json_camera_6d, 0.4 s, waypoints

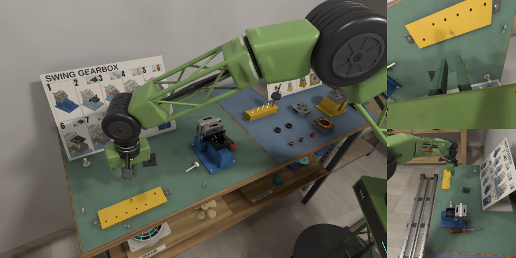R -193 146 716, -13 72 68, -89 21 -40, 18. Base. Camera 680, 8 -74 -67
{"arm": {"position": [-0.193, 0.146, 0.716], "rotation": [0.432, 0.663, -0.611, -0.892, 0.215, -0.398], "gripper": 0.018}, "base": [0.000, 0.000, 0.000]}

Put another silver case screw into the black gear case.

{"arm": {"position": [-0.328, 0.227, 0.684], "rotation": [0.420, 0.637, -0.646, -0.904, 0.228, -0.363], "gripper": 0.018}, "base": [0.000, 0.000, 0.000]}
